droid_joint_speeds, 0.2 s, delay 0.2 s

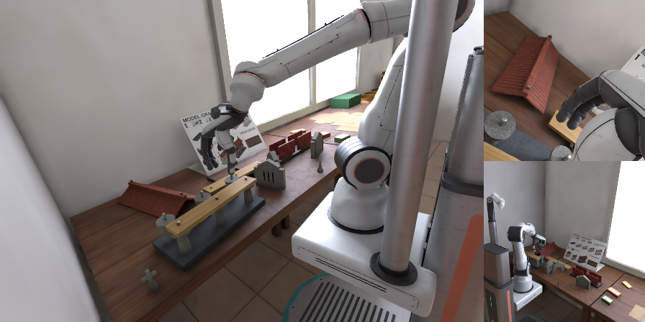R joints -34 -26 135 -44 50 40, 434 176 962, 3 1 -100, 100 -3 3, 65, tips 21 23 177, 34 109 178, 9 109 178, -14 57 94, -30 56 84. Torso joints 387. Base. Camera -101 631 1255, 64 -67 -38, -75 -65 -13

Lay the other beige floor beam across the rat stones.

[0.72, 0.20, -0.09, 0.55, -0.40, -0.71, 0.53, 0.000, 0.000, 0.000, 0.000, 0.000, 0.000, 0.000, 0.000, 0.000, 0.000, 0.000, 0.000, 0.000, 0.000, 0.000, 0.000, 0.000, 0.000, 0.00]
